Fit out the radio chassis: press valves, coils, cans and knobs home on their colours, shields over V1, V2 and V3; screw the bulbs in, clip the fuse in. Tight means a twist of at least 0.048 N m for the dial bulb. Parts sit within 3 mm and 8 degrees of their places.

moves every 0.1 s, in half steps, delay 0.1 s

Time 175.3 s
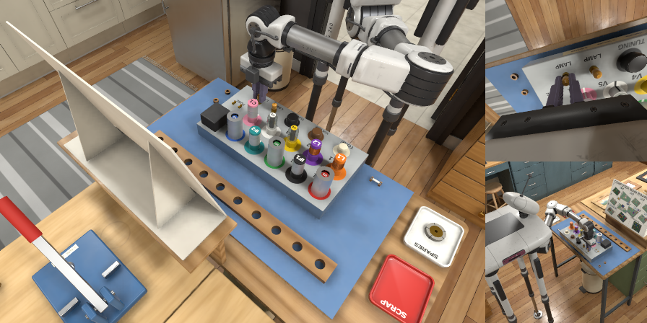C553 R510657423499600499558500418013e586602375

R502500501501614498500
R502500501501612498500
R502500501501612498500
R502500501500612500500e495532496
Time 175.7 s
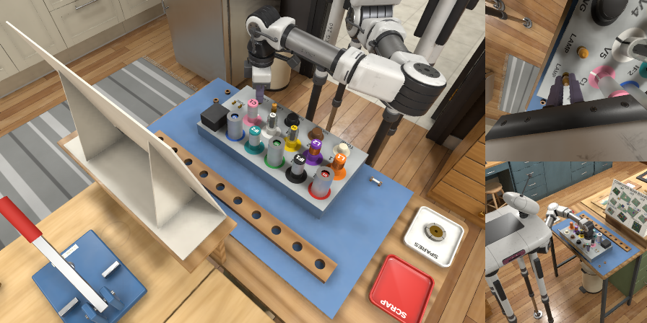C553 R510657423499600499490499401013e585606374

R502500501501612498500
R502500501501614498500
R502500501501614498500e499492502
R502500501500612500500
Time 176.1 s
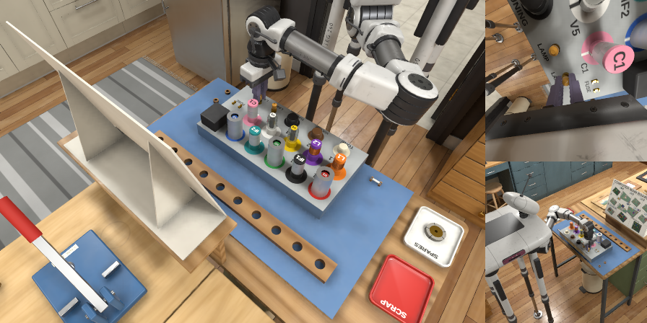C553 R510657423499600499414499449013e584611374

R502500501500612500500
R502500501501612498500e494510501
R502498501501612498500e500480503
R502498501500612500500
